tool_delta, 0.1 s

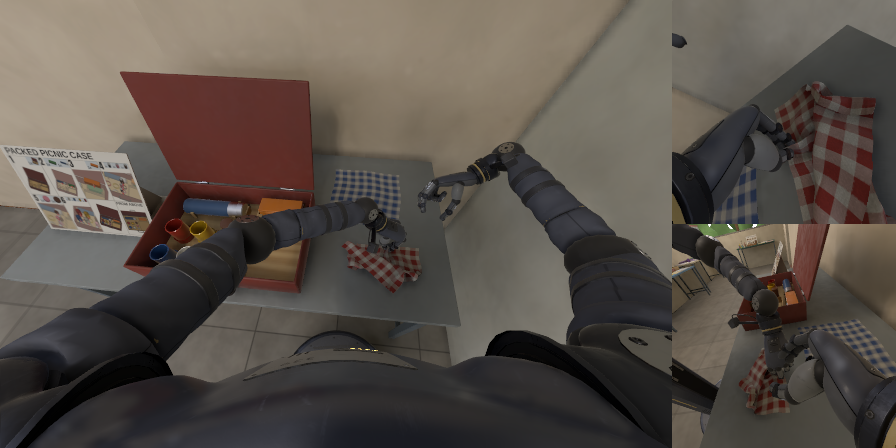R 278 524 366, -33 70 -63, -89 0 46, 40, tips 15 20 125, 23 74 125, 7 74 125, -10 40 66, -22 39 59. L 182 697 339, 0 100 0, -100 0 2, 0, tips 14 -37 124, 24 -48 125, 6 -49 125, -10 -43 56, -22 -42 51. Base. Head -3 58. Camera 726, 0 85 53, 100 0 0

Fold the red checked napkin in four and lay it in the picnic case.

R501500500500500500499t500500500i500500500m499500500r500500500l500500500 L502504477500500500501t506465483i494517491m499516489r500500500l500500501 E500499
